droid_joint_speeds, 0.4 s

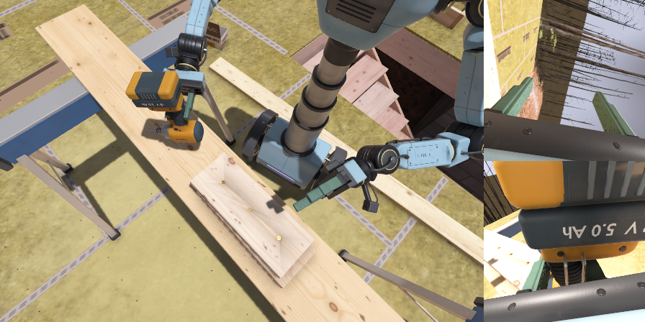R joints -4 50 -13 116 -142 15 9, 492 -271 1005, 88 43 -19, 43 -90 0, 40. L joints 18 37 -39 113 -21 -20 -26, 533 129 1054, 89 -45 2, 1 6 100, 90. Torso joints 366. Camera 729 81 1586, -34 -21 -92, -55 84 2

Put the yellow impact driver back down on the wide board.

[-0.44, -0.05, 0.13, -0.06, 0.05, -0.22, -0.59, 0.99, 0.00, 0.00, 0.00, -0.01, 0.00, 0.00, 0.00, 0.18, 0.001]
